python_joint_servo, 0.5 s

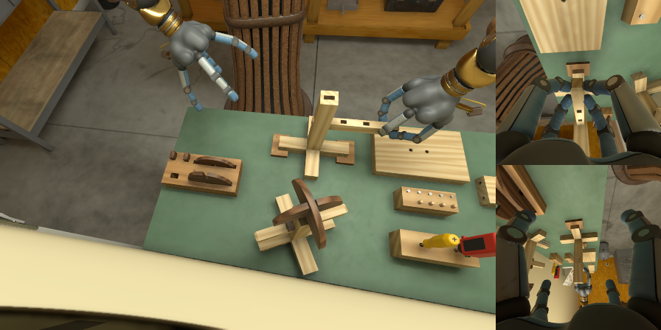R joints 75 80 -111 141 68 -50 -47, 477 -135 266, 20 54 -82, -47 79 40, 195, tips 0 -110 179, 110 0 178, 0 110 179, -110 0 178. L joints 70 65 -93 103 -99 86 64, 615 331 186, -5 -30 -95, 85 49 -20, 28, tips 0 24 177, 25 -5 177, 3 -24 177, -23 3 177. Torso joints 469. Base. Camera 990 -24 802, -41 -7 -91, 1 100 -8
right.servo_j([1.313, 1.390, -1.942, 2.454, 1.179, -0.869, -0.821])
right.gripper.move(0.195)
right.move_thumb(0.000, -0.110, 0.179)
right.move_index(0.110, 0.000, 0.178)
right.move_middle(0.000, 0.110, 0.179)
right.move_ring(-0.110, 0.000, 0.178)
left.servo_j([1.222, 1.128, -1.617, 1.790, -1.727, 1.500, 1.116])
left.gripper.move(0.028)
left.move_thumb(0.000, 0.024, 0.177)
left.move_index(0.025, -0.005, 0.177)
left.move_middle(0.003, -0.024, 0.177)
left.move_ring(-0.023, 0.003, 0.177)
torso.move(0.469)
base.move(0.000, 0.000, 0.000)

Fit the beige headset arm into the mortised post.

right.move_index(0.110, 0.000, 0.179)
right.move_middle(0.000, 0.109, 0.178)
left.servo_j([1.165, 1.103, -1.636, 1.874, -1.767, 1.486, 1.256])
left.gripper.move(0.013)
left.move_thumb(0.002, 0.014, 0.172)
left.move_index(0.012, 0.008, 0.171)
left.move_middle(-0.009, -0.012, 0.171)
left.move_ring(-0.011, -0.009, 0.170)
